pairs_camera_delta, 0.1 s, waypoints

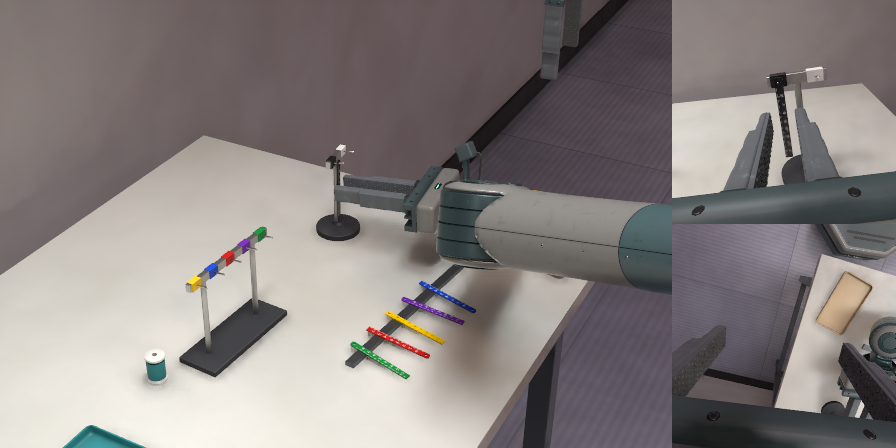R 349 -264 1741, 1 85 52, -39 48 -78, 128. L 17 -56 1763, -92 -13 38, 39 -49 78, 26. Camera 969, -1 -85 -52

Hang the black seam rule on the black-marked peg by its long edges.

R: position x=+0 y=+0 z=+0 rotation rx=+0.1 ry=+0.0 rz=+0.0 | L: position x=+1 y=+0 z=+1 rotation rx=+0.1 ry=+0.1 rz=+0.0
